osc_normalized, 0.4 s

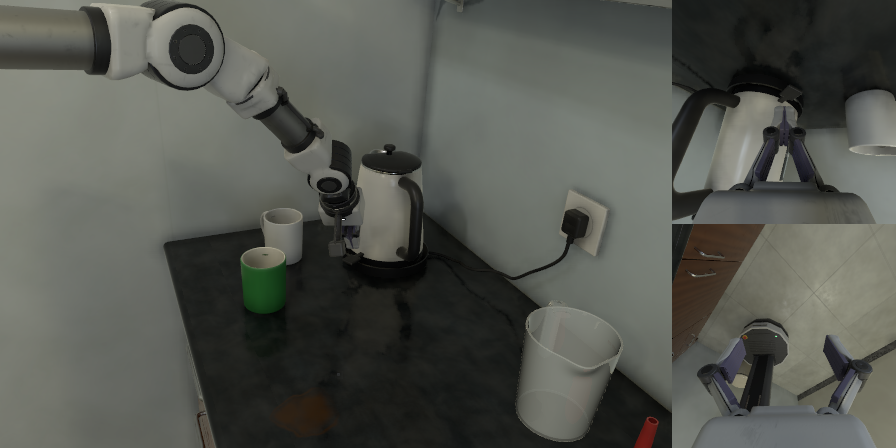R 680 -247 244, 0 0 -100, 0 -100 0, 96. L 375 902 91, 1 53 -85, -97 -20 -13, 0. Camera 708 8 594, -34 83 -44, 92 39 3

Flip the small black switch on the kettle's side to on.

[0.000, 0.000, 0.000, 0.000, 0.000, 0.000, -1.00, -0.035, 0.049, -0.141, 0.138, 0.197, -0.219, 0.99]
